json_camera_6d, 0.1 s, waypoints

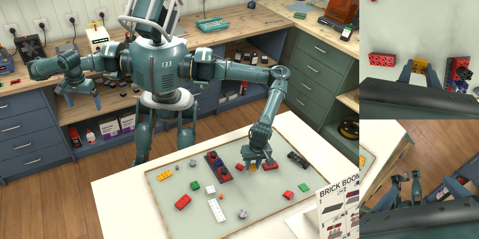R -385 -57 1054, 2 73 68, -98 -11 15, 110. L 307 200 1099, 1 73 68, -99 8 -7, 31. Base. Camera 958, -2 -73 -68
{"right": {"position": [-0.385, -0.057, 1.054], "rotation": [-0.184, 0.675, -0.715, -0.983, -0.113, 0.146], "gripper": 0.110}, "left": {"position": [0.307, 0.200, 1.099], "rotation": [0.106, 0.674, -0.731, -0.994, 0.083, -0.068], "gripper": 0.031}, "base": [0.000, 0.000, 0.000]}

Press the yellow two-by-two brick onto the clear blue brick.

{"right": {"position": [-0.385, -0.057, 1.054], "rotation": [-0.184, 0.675, -0.715, -0.983, -0.113, 0.147], "gripper": 0.110}, "left": {"position": [0.219, 0.165, 1.094], "rotation": [0.274, 0.652, -0.707, -0.962, 0.199, -0.189], "gripper": 0.021}, "base": [0.000, 0.000, 0.000]}
